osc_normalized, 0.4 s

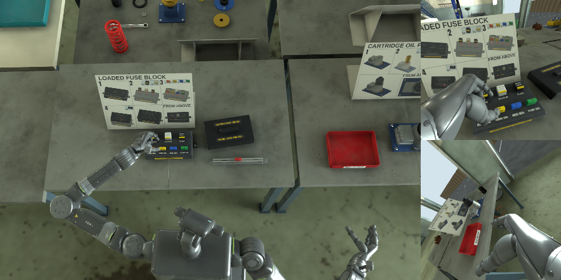R 173 -648 188, 95 20 -24, 12 -95 -30, 96, tips 15 -12 123, 21 106 124, 4 106 125, -13 107 122, -28 104 102. L 509 203 108, 10 -51 -85, -99 -17 -2, 18, tips 15 -23 125, 15 -70 126, 7 -44 70, -10 -41 63, -22 -39 57. Base. Camera -64 -101 1783, 34 4 -94, 6 -100 -2

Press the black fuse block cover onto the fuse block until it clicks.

[0.004, -0.003, -0.002, 0.000, 0.000, 0.000, -1.00, 0.000, 0.000, 0.000, 0.000, 0.000, 0.000, 0.000, 0.000, 0.000, 0.000, 0.000, 0.000, 0.000, 0.000, 0.000, 0.160, -0.554, 0.003, -0.005, 0.004, 0.017, 0.62, 0.000, 0.000, 0.000, 0.000, 0.000, 0.000, -0.001, 0.001, 0.012, 0.000, 0.011, 0.008, 0.001, 0.002, 0.019, 0.000, 0.000, 0.000]
